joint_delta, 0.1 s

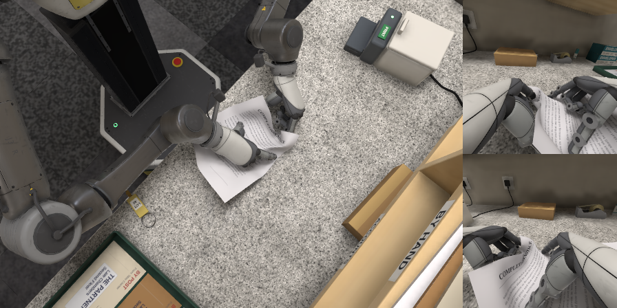R joints 50 42 -102 113 -12 -56 145, 500 -1 17, 5 56 -83, 99 -12 -2, 71, tips 9 -9 133, 16 111 134, 6 47 80, -11 44 71. L joints 24 45 -70 112 -3 -36 110, 506 41 18, -3 -66 -75, -100 1 3, 71, tips 9 9 133, 16 -110 135, 7 -47 80, -11 -43 72. Torso joints 851. Camera 623 -233 953, -15 17 -97, 75 66 -1

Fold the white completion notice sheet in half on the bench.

R500500500499500500500500t500500500m500500500r500500500 L503490498498499492499499t500500500i500500500m500500500r500500500
